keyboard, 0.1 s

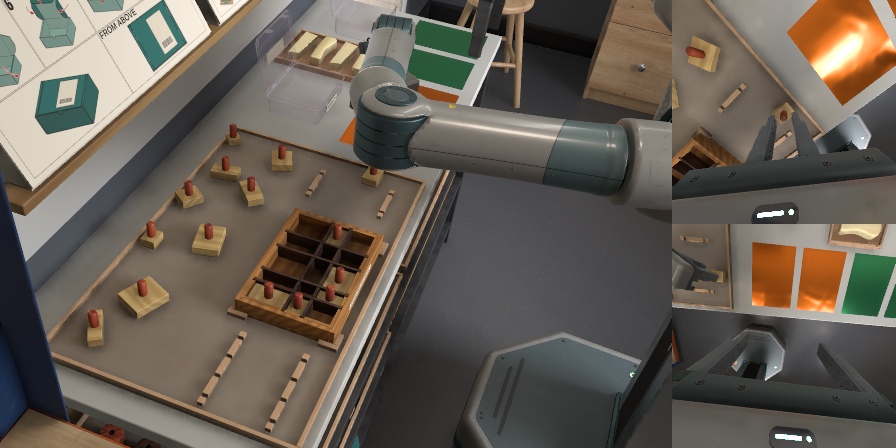R 359 692 1378, 0 100 0, 41 0 91, 128. L 152 877 1204, 0 100 0, 81 0 59, 29. Base. Camera 953, 5 66 75, 100 -8 0

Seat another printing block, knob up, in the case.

L> f3
